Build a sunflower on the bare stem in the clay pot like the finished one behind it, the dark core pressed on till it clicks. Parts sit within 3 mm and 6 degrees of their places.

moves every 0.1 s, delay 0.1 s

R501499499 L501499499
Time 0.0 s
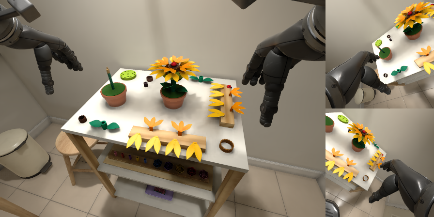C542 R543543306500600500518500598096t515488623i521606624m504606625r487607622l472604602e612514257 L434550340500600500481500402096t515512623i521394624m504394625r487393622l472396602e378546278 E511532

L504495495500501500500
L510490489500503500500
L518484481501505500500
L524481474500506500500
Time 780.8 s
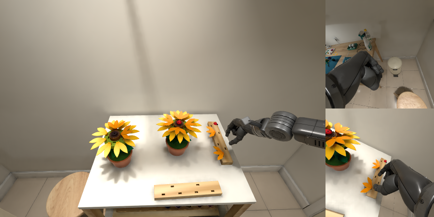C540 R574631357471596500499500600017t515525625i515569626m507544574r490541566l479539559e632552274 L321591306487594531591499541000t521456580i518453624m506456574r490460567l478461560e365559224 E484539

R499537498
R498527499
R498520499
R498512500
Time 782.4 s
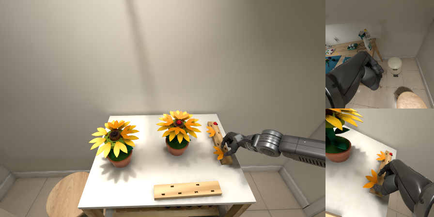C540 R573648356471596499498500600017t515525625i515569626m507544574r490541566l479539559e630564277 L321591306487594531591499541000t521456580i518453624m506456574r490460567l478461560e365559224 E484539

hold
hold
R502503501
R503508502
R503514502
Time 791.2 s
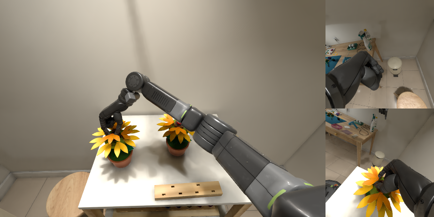C540 R453611348497594467400495493002t516533624i516558626m507544572r490540564l478539558e540583324 L322591306487594531591499541000t521456580i518453624m506456574r490460567l478461560e366559224 E484539

R501506499
R502506499
R502506499
R502505499
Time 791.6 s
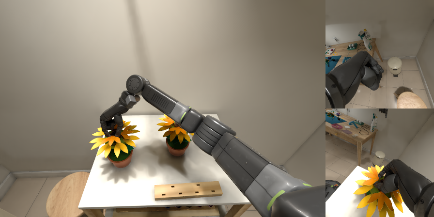C540 R453614348497594466400495493002t516533624i516558626m507544572r490540564l478539558e539585323 L322591306487594531591499541000t521456580i518453624m506456574r490460567l478461560e366559224 E484539

R501503499
R501501499
R501500500
hold
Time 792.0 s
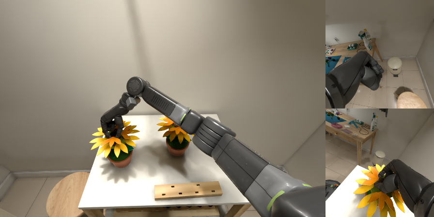C540 R453616348497594466400495493002t516533624i516558626m507544572r490540564l478539558e539586323 L322591306487594531591499541000t521456580i518453624m506456574r490460567l478461560e366559224 E484539

hold
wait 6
R501500499499500500500
hold
R501500499
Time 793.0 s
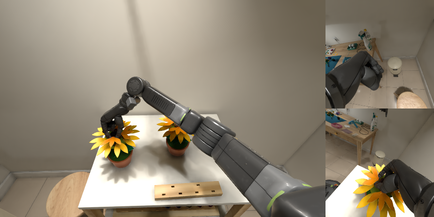C540 R453616348497594466400495493002t516533624i516558626m507544572r490540564l478539558e539586323 L322591306487594531591499541000t521456580i518453624m506456574r490460567l478461560e366559224 E484539

R501500499
R502501499
hold
R502500500
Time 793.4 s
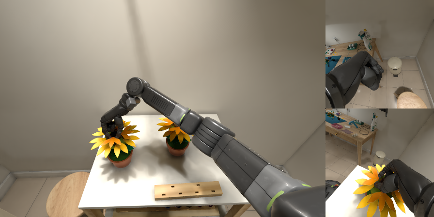C540 R453616348497594466400495493002t516533624i516558626m507544572r490540564l478539558e539586323 L322591306487594531591499541000t521456580i518453624m506456574r490460567l478461560e366559224 E484539

R501500500
R501500499
R501500499
hold
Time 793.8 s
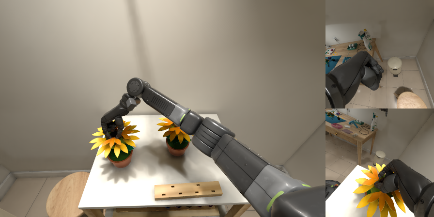C540 R453617348497594466400495493002t516533624i516558626m507544572r490540564l478539558e539586323 L322591306487594531591499541000t521456580i518453624m506456574r490460567l478461560e366559224 E484539

R502500499
hold
Rt500501500
Ri500499500
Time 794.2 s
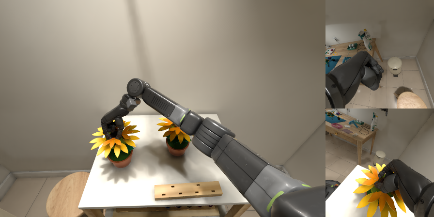C540 R453617348498594466400495493002t516533624i516558626m507544572r490540564l478539558e539586323 L322591306487594531591499541000t521456580i518453624m506456574r490460567l478461560e366559224 E484539

Rt500499500i500501500
Rt500499500i500502500
Rt500498500
Rt500499500
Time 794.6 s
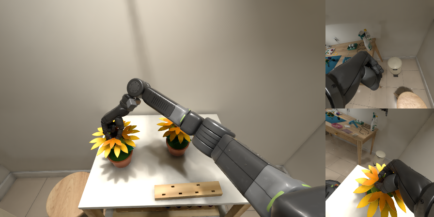C540 R453617348498594466400495493004t516533624i516559626m507544572r490540564l478539558e539586323 L322591306487594531591499541000t521456580i518453624m506456574r490460567l478461560e366559224 E484539

R501499500t500498500i499504500m500500501r500500501l500500501
Ri499504500m500500502
R501499501r500500502
Rt500498500i500503500l501500501
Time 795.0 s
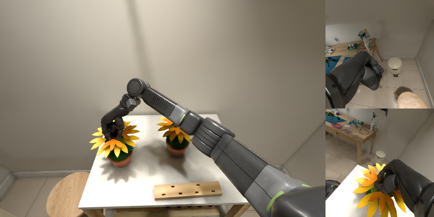C540 R453617348498594466400495493007t515531624i516562626m507544573r490540565l478539559e539586323 L322591306487594531591499541000t521456580i518453624m506456574r490460567l478461560e366559224 E484539

R502498500i500502500
hold
Rt500498500i500502500
R501497500
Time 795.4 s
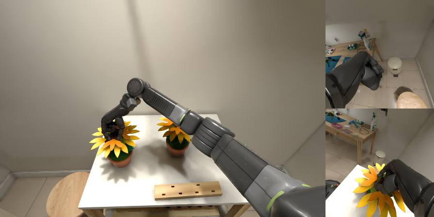C540 R453617348498594466400495493010t515529624i516565626m507544574r490540566l479539559e539586323 L322591306487594531591499541000t521456580i518453624m506456574r490460567l478461560e366559224 E484539

R501496500
R501493500
R501491500i499500500
R501487501
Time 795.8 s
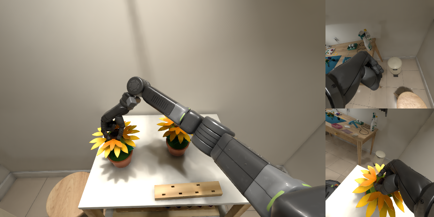C540 R453616349498594466400495493012t515527624i516566626m507544574r490540566l479539559e539585323 L322591306487594531591499541000t521456580i518453624m506456574r490460567l478461560e366559224 E484539

R501485501
R502484501
R502486501
R501490500
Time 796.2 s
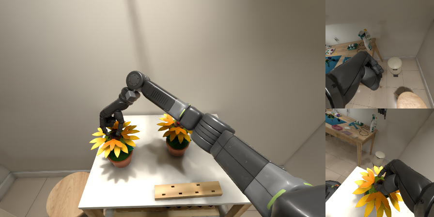C540 R453610349498594466400495493012t515527624i515566626m507544574r490540566l479539559e538583324 L322591306487594531591499541000t521456580i518453624m506456574r490460567l478461560e366559224 E484539

hold
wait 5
Rt504502500i500503500m499500501
Rt527513498i499519501m499502517r500499505l500500501
Rt546532485i502551492m497527545r498509534l500500514
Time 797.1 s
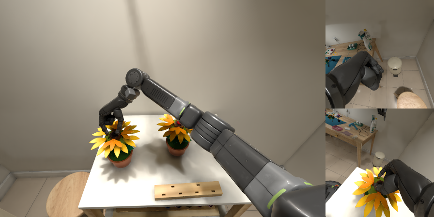C540 R453609350498594466400495493012t516528624i515566626m506544574r490540566l479539559e538582324 L322591306487594531591499541000t521456580i518453624m506456574r490460567l478461560e366559224 E484539

Rt545549469i506563479m496578544r494551554l492521540
Rt521557458i510550475m495605508r493595531l482564537
Rt495547463i509525482m501579483r495588500l481578512
Rt487528477i506509492l485558488
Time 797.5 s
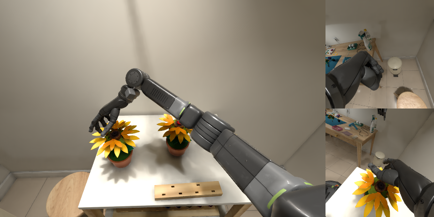C540 R453609350498594466400495493033t570575596i520630609m502617625r484589622l472561601e538582324 L322591306487594531591499541000t521456580i518453624m506456574r490460567l478461560e366559224 E484539

Rt492509494i502499502m503506494r500514490
Rt498494505i495480516m500479514r500494504l498504496
Rt494479513i491448526m500431519r502456517l502483509
Rt483465512i493423519m501402486r505414497l512442510
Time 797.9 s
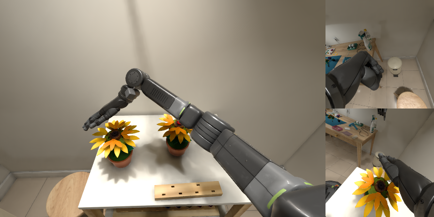C540 R453609350498594466400495493024t559601577i524633607m504646609r483636605l457618590e538582324 L322591306487594531591499541000t521456580i518453624m506456574r490460567l478461560e366559224 E484539

Rt471456501i497434507m502421458r506417459l519425479
Rt473464493i500463498m502464457r505451447l516444459
Rt482477493i501481496m501492479
Rt490490496i500493498m501498493
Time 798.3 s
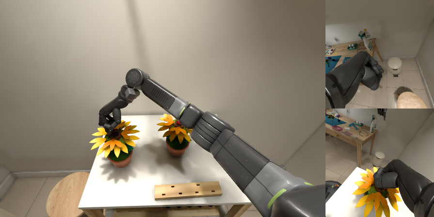C540 R453609350498594466400495493000t532556585i517555626m506545584r489541578l475540576e538582324 L322591306487594531591499541000t521456580i518453624m506456574r490460567l478461560e366559224 E484539

Rt497497499m500500495r500500497l501500496
R503501496t498498499m500500496
R505505491t498498499
R506508490
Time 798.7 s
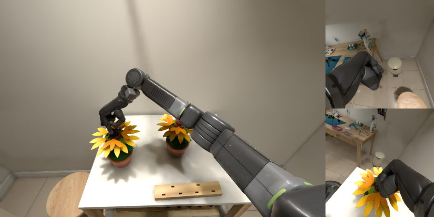C540 R453609349497594466400495493000t523546581i517549625m506544575r490540567l478538560e538582324 L322591306487594531591499541000t521456580i518453624m506456574r490460567l478461560e366559224 E484539

R504509493t499499500
R502508497
R501506499
R501503500
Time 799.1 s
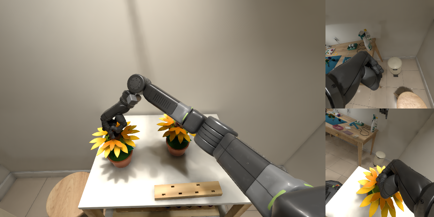C540 R454613347497594466400495493000t521544580i517548625m506543574r490540566l478538560e541586323 L322591306487594531591499541000t521456580i518453624m506456574r490460567l478461560e365559224 E484539

R501501500
R502500500
R501500500
R501500500
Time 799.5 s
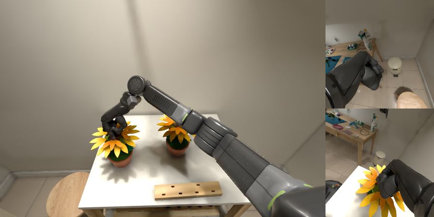C540 R454614347498594466400495493000t521544580i517548625m506543574r490540566l478538560e541586323 L322591306487594531591499541000t521456580i518453624m506456574r490460567l478461560e366559224 E484539

R501500500
R501500500
R501500500
R501500500
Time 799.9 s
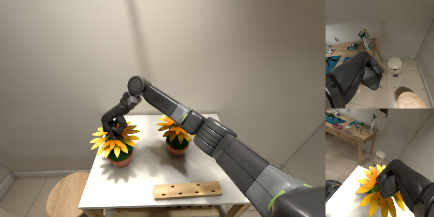C540 R454614347498594466400495493000t521544580i517548625m506543574r490540566l478538560e540586323 L322591306487594531591499541000t521456580i518453624m506456574r490460567l478461560e366559224 E484539

hold
R501500500
hold
R501500500
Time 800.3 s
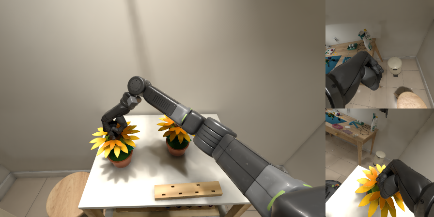C540 R454615347498594466400495493000t521544580i517548625m506543574r490540566l478538560e540586323 L322591306487594531591499541000t521456580i518453624m506456574r490460567l478461560e366559224 E484539

R502499500
hold
R502497500
R501495499
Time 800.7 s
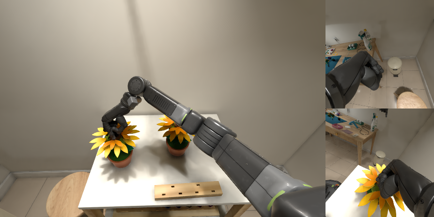C540 R454615348498594466400495493000t521544580i517548625m506543574r490540566l478538560e540586323 L322591306487594531591499541000t521456580i518453624m506456574r490460567l478461560e366559224 E484539

R501492499
R501489499
R501487499
R501485499
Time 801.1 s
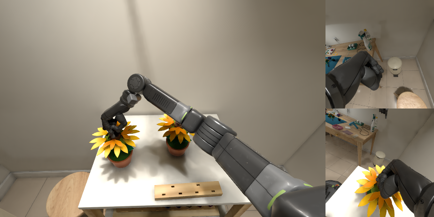C540 R454612348497594466400495493000t521544580i517548625m506543574r490540566l478538560e540585323 L322591306487594531591499541000t521456580i518453624m506456574r490460567l478461560e366559224 E484539

R502483499
R502485499
hold
R501497500
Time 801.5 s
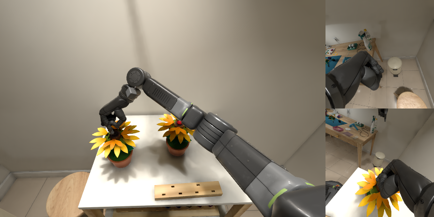C540 R454607348497594466400495493000t521544580i517548625m506543574r490540566l478538560e540583324 L322591306487594531591499541000t521456580i518453624m506456574r490460567l478461560e365559224 E484539

hold
hold
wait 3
Rt500500502i500503501
Rt499498518i498517504
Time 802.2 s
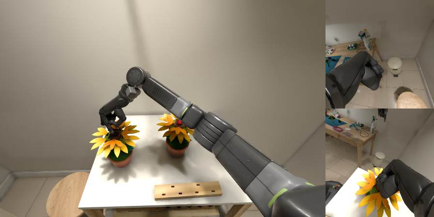C540 R454606348498594466400495493000t521544580i517548625m506543574r490540566l478538560e539582324 L322591306487594531591499541000t521456580i518453624m506456574r490460567l478461560e366559224 E484539

Rt497481538i498538504
Rt495458540i498543500
Rt496448524i500540495l501501500
Rt497463506
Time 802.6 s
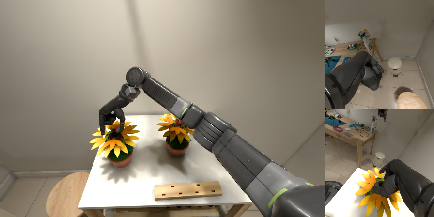C540 R454606348498594466400495493034t517517623i515588628m506543574r490540566l478538560e540582324 L322591306487594531591499541000t521456580i518453624m506456574r490460567l478461560e366559224 E484539

Rt499481498
hold
hold
hold
R512482502500501500500t500509501i500488502
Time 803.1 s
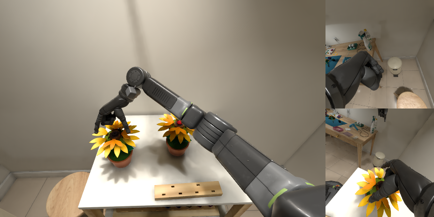C540 R454606348498594466400495493071t515488623i515605623m506543574r490540566l479539560e540582324 L322591306487594531591499541000t521456580i518453624m506456574r490460567l478461560e366559224 E484539

R524466506500502500500t500511501i500483502e519486507
R538461511500507501500t500512501i500484501
R546468514500511500500t500512500i500488500
R550475516500516500500t500512500i500488500
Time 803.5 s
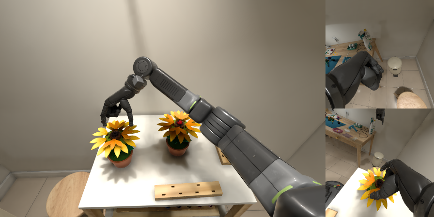C540 R462596350496594466400495497052t515499624i515589625m506543574r490540566l479539560e547579327 L322591306487594531591499541000t521456580i518453624m506456574r490460567l478461560e366559224 E484539

R550479517500519499500t500512500i500488500
R551485516500520499500t500512500i500488500
R550487516500519499500t500511500i500493500
R552490517500520499500t500509500i500495500
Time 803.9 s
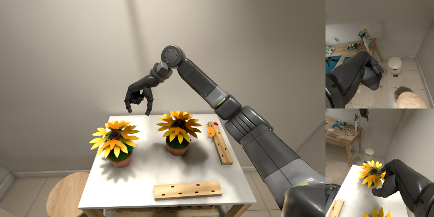C540 R482588357488594468403495522031t515513625i515575625m506543574r490540566l479539560e565579326 L322591306487594531591499541000t521456580i518453624m506456574r490460567l478461560e365559224 E484539

R552493517500519499500t500498500i500499500e544496489
R553495517500520499500t500498500i500496500m500500499r500500499l500500499
R552497516500520499500t500502500i500498500m500501500
R552499516500520499500t500506500m500500501
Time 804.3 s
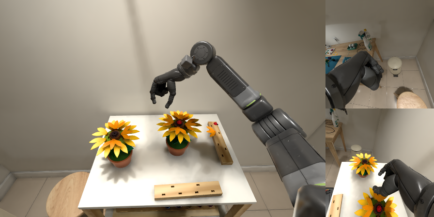C540 R502585365481594473412496548024t515518625i516571625m506543574r490540566l479539560e584577322 L321591306487594531591499541000t521456580i518453624m506456574r490460567l478461560e365559224 E484539

R552501517500519499500t500506500m500500501
R552504516500519499500t500502500i500498500m500500499
R553506516500520499500r500500499l501500499
R551509515500520499500t500501500i499500500m500501500r500500501l501500500
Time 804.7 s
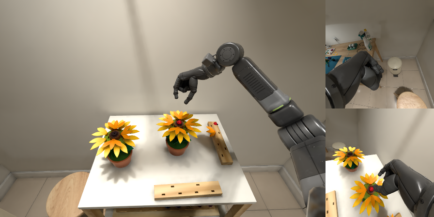C540 R523586372475595479429497570018t515523625i516569625m506543574r490540566l478539559e598577314 L321591306487594531591499541000t521456580i518453624m506456574r490460567l478461560e365559224 E484539

R550512515500520498500m500500501r500500501
R549516515500519499500l500500501
R548519514500520499500
R546523514500520499500
